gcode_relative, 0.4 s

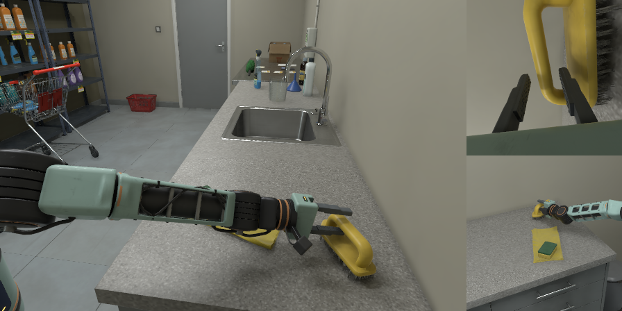R 966 184 75, 97 19 -16, -15 -6 -99, 40. Camera 797 -339 464, -14 89 -43, 99 15 0

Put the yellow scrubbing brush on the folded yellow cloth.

G91 G1 X4.6 Y-6.9 Z-4.1 A-2.0 B6.5 C-0.1 S43.2
